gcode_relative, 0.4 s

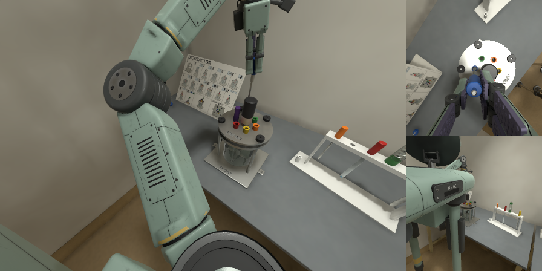R 715 65 1186, 12 -18 -98, -95 -31 -6, 17. Base. Head 22 45. Camera 232 30 1351, 66 26 -70, 37 -93 0

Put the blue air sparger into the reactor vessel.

G91 G1 X1.0 Y0.3 Z-6.5 A0.5 B0.2 C-7.6 S0.2
